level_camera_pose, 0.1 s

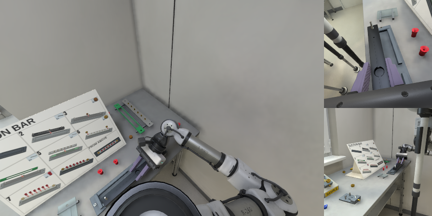R -101 541 170, -60 58 -55, -67 1 74, 32. Base. Head -9 46. Camera 598, 0 72 70, 100 0 0
R475635292440558445433501574032 B500500500 E500500

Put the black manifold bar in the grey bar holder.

R472636294440558445433501574000
